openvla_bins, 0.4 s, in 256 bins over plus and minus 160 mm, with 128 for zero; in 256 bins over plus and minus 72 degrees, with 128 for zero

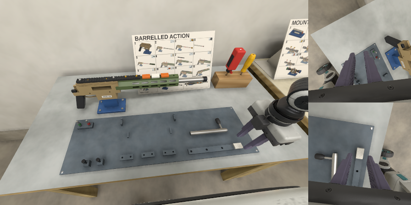R 343 144 490, 0 63 78, 11 77 -62, 38. L -427 50 320, -3 36 93, 25 -90 35, 22. Base. Head -6 51. Camera 1344, 0 -63 -78

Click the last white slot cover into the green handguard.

129 132 131 128 128 128 76 128 128 128 128 128 128 44 128 128 128 128 128
